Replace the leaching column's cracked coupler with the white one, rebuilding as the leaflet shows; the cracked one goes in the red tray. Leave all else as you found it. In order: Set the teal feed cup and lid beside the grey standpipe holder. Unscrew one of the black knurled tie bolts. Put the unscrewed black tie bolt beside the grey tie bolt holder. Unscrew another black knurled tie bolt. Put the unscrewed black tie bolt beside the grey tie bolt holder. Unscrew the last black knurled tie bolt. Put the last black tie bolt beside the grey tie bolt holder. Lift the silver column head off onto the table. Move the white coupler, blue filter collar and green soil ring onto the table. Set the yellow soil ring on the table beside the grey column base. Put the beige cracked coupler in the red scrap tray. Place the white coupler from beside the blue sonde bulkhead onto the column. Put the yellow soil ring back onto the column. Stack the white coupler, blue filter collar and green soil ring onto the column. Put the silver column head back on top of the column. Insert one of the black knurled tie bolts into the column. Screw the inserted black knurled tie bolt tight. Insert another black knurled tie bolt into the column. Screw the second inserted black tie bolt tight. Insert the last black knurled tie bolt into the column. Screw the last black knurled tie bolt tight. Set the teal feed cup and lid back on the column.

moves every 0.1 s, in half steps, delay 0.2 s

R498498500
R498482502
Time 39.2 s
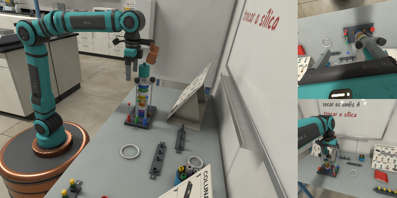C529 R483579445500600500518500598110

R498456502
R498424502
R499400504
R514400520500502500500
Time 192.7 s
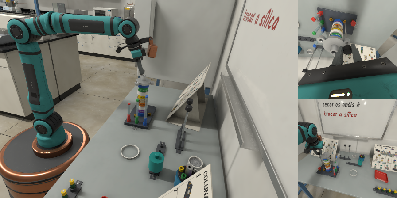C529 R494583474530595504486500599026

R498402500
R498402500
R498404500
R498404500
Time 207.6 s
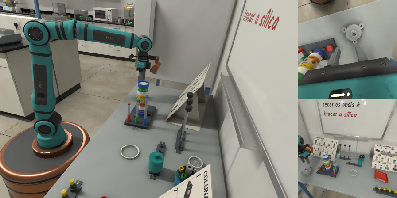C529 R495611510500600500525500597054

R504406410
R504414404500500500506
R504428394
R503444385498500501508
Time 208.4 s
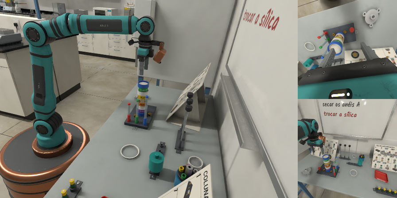C529 R497585474500600500525500597080

R500590467
R499600488
R498590499
R498574501
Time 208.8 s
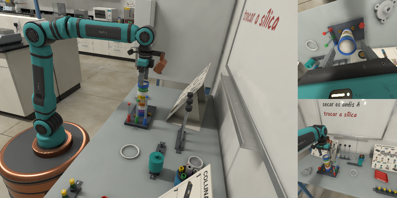C529 R497596463500600500525500597080

R498546501
R498522501
hold
hold
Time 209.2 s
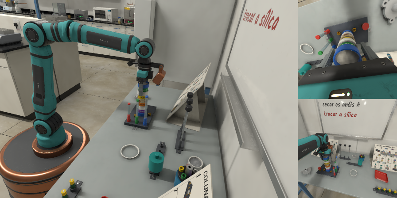C529 R497609462500600500525500597080

hold
R498498501500500500474
hold
hold
hold
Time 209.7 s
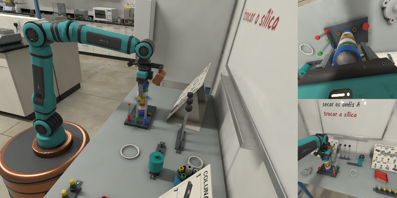C529 R497609462500600500525500597069

R499486502
R502458506
R509434520
R523430550500498500500
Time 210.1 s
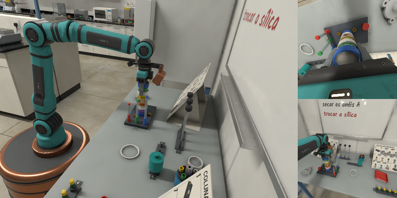C529 R497608463500600500525500597059

R541452580500496500500
R553488602500494500500
R555522608502494500500
R554546606502494500500
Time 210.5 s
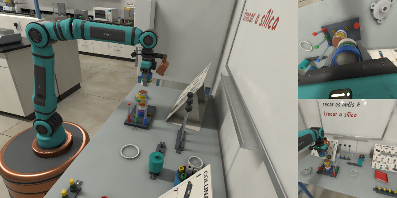C529 R503598472500600499523501597059

R551564599502494500500
R547574594502494500500
R545584589502494500500
R543588585502494498500
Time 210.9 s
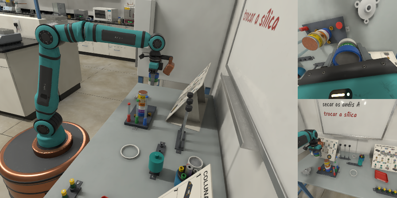C529 R513607491500600500520500598059

R539596576
R532604563500496498500
R522608545
R510600523
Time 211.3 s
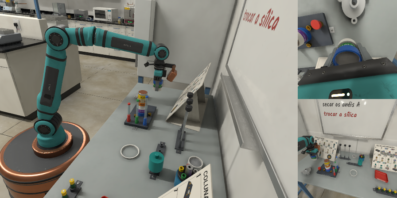C529 R520624506500600500516500599059

R501580508
R498554500
R498534498
R498524498
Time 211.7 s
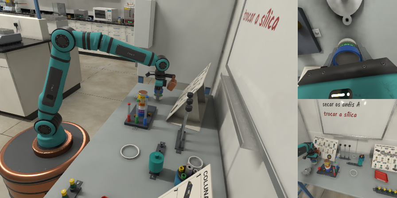C529 R523641510500600500516500599059

R498520498
hold
hold
hold
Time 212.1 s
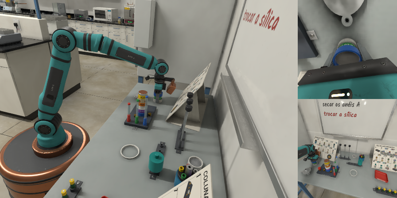C529 R523647510500600500516500599059

hold
R498498498500500500521
hold
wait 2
R498496498
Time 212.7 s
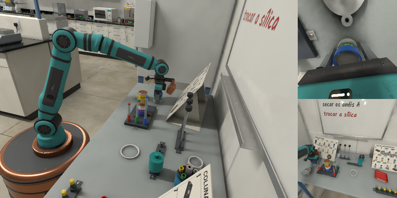C529 R523647510500600500516500599080

R498474498
R498446498
R498412498
R497390496
R492380487
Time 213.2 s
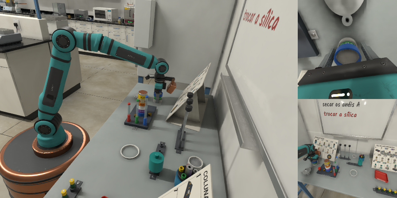C529 R523643510500600500516500599080

R483380472
R472394450500502500500
R463406431500504500497
R454420416500506500500
